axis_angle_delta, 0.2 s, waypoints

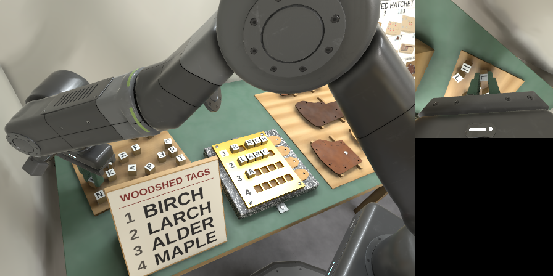R 665 254 34, 0 0 -100, 96 28 0, 17. Base. Camera 300 381 554, 37 -57 -74, -76 -64 10

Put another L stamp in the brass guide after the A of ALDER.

position: -0.2 -0.3 3.7; rotation: 0.05 -0.19 -0.98 0.3; gripper: 0.0
